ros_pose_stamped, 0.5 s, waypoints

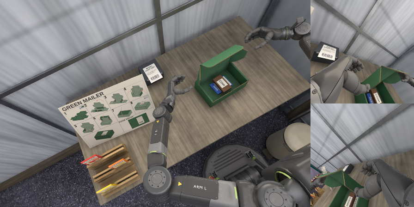R 588 -233 185, -12 96 -26, 99 13 1, 52, tips 15 13 124, 21 80 126, 4 80 125, -12 81 122, -27 83 109. L 557 173 183, 3 -96 -27, -100 -3 -1, 52, tips 15 -13 125, 21 -80 126, 4 -80 125, -13 -81 121, -27 -83 109. Base. Camera 178 430 1008, 39 -8 -92, -44 -89 -11
right_pose: {position: {x: 0.5881, y: -0.2327, z: 0.1852}, orientation: {x: -0.523, y: -0.599, z: -0.402, w: 0.454}}
right_gripper: {position: 0.0519}
right_thumb: {thumb_x: 0.0151, thumb_y: 0.0133, thumb_z: 0.1240}
right_index: {index_x: 0.0215, index_y: 0.0800, index_z: 0.1255}
right_middle: {middle_x: 0.0043, middle_y: 0.0803, middle_z: 0.1252}
right_ring: {ring_x: -0.0123, ring_y: 0.0808, ring_z: 0.1215}
right_little: {little_x: -0.0274, little_y: 0.0830, little_z: 0.1094}
left_pose: {position: {x: 0.5571, y: 0.1734, z: 0.1827}, orientation: {x: 0.568, y: -0.558, z: 0.437, w: 0.417}}
left_gripper: {position: 0.0521}
left_thumb: {thumb_x: 0.0150, thumb_y: -0.0133, thumb_z: 0.1247}
left_index: {index_x: 0.0207, index_y: -0.0805, index_z: 0.1258}
left_middle: {middle_x: 0.0038, middle_y: -0.0804, middle_z: 0.1253}
left_ring: {ring_x: -0.0128, ring_y: -0.0807, ring_z: 0.1214}
left_little: {little_x: -0.0274, little_y: -0.0828, little_z: 0.1093}
base: {forward: 0.0000, left: 0.0000, turn_left: 0.000}

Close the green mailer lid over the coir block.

right_pose: {position: {x: 0.5934, y: -0.2299, z: 0.1838}, orientation: {x: -0.513, y: -0.605, z: -0.399, w: 0.460}}
right_gripper: {position: 0.0521}
right_thumb: {thumb_x: 0.0150, thumb_y: 0.0134, thumb_z: 0.1240}
right_index: {index_x: 0.0213, index_y: 0.0794, index_z: 0.1260}
right_middle: {middle_x: 0.0044, middle_y: 0.0803, middle_z: 0.1252}
right_ring: {ring_x: -0.0123, ring_y: 0.0809, ring_z: 0.1212}
right_little: {little_x: -0.0280, little_y: 0.0825, little_z: 0.1089}
left_pose: {position: {x: 0.5616, y: 0.1710, z: 0.1838}, orientation: {x: 0.557, y: -0.565, z: 0.436, w: 0.424}}
left_thumb: {thumb_x: 0.0150, thumb_y: -0.0135, thumb_z: 0.1247}
left_middle: {middle_x: 0.0037, middle_y: -0.0802, middle_z: 0.1253}
left_ring: {ring_x: -0.0128, ring_y: -0.0804, ring_z: 0.1214}
left_little: {little_x: -0.0271, little_y: -0.0829, little_z: 0.1090}
base: {forward: 0.0000, left: 0.0001, turn_left: 0.000}
